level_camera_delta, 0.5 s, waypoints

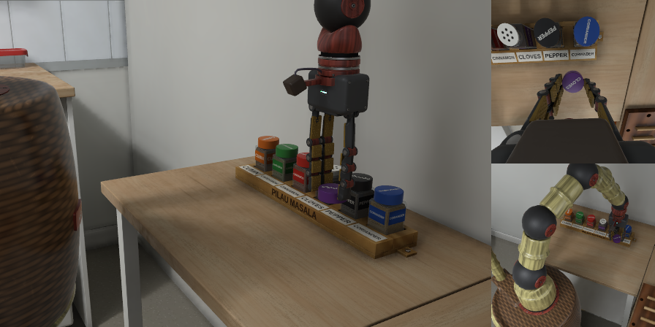R 144 297 824, 1 100 -1, 51 -1 -86, 47. Base. Camera 416, 0 31 95, 100 -1 0

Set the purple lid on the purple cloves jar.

R518465621501500500496 B500500500
